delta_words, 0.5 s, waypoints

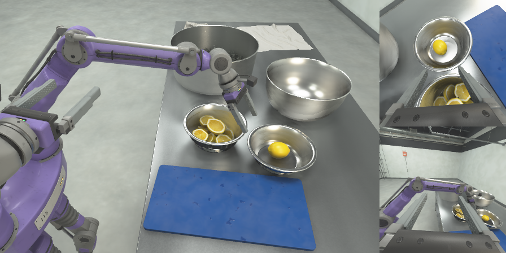R -218 284 427, 22 7 97, 97 3 -23, 80. L 209 604 722, 49 86 -17, -49 11 -86, 80. Camera 1639, 0 66 75, 100 -1 0

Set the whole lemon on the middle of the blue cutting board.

R right 0 L right 80 down 41 near 32 tipnear 8 ccw 15 tipright 6 open 1
